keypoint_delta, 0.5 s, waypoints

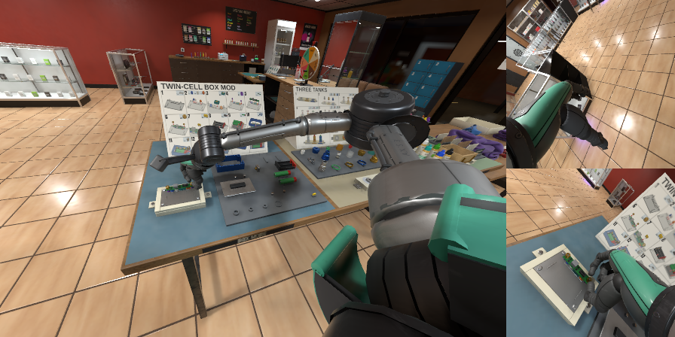R -156 364 397, -4 100 4, -61 -5 79, 3, tips 15 34 106, 21 60 108, 6 44 72, -10 41 65, -22 40 58. L -543 102 -3, 0 100 0, 95 0 -31, 96, tips 15 12 123, 21 -106 124, 4 -106 125, -13 -107 122, -28 -104 102. Base. Head -40 30. Camera 400, 5 59 81, 100 -9 0

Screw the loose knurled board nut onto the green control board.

R500500500497499504503500497t499509499i502489498m500500499r500500499l500500500 L500500500
